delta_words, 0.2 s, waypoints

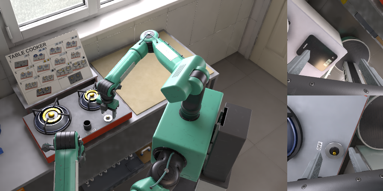R -149 1318 1027, 0 100 1, 89 0 -45, 60. L -233 1106 575, 0 100 0, 36 0 93, 110. Base. Camera 1428, 2 75 66, 100 -3 0

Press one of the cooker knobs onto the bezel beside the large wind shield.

R right 23 up 19 away 17 cw 3 B500500500
